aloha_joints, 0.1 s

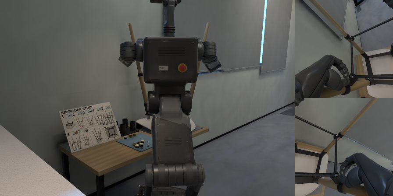R joints 70 23 -29 64 39 -86 0, 664 -262 1080, -1 -5 -100, 97 23 -2, 15, tips 15 32 124, 24 62 126, 5 61 125, -10 43 56, -22 42 51. L joints 79 5 -40 46 41 -77 2, 693 84 1079, 0 5 -100, -92 39 2, 16, tips 15 -30 124, 24 -62 125, 6 -60 125, -10 -43 56, -22 -42 51. Torso joints 345. Base. Camera -1424 196 1266, 98 -5 -21, -5 -100 0
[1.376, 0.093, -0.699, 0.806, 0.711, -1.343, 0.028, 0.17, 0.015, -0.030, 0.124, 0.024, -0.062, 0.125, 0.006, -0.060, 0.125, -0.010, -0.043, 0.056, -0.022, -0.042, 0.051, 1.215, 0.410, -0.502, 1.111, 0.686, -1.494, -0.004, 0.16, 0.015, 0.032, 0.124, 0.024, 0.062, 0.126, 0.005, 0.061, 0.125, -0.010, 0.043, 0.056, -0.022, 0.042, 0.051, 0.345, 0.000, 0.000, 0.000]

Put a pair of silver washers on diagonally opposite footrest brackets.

[1.355, 0.096, -0.702, 0.817, 0.704, -1.330, 0.032, 0.01, 0.017, -0.042, 0.121, 0.022, -0.053, 0.123, 0.006, -0.055, 0.123, -0.010, -0.043, 0.056, -0.021, -0.041, 0.051, 1.190, 0.414, -0.501, 1.127, 0.683, -1.481, 0.002, 0.00, 0.016, 0.051, 0.118, 0.021, 0.050, 0.122, 0.005, 0.053, 0.121, -0.011, 0.043, 0.056, -0.021, 0.042, 0.051, 0.345, 0.000, 0.000, 0.000]
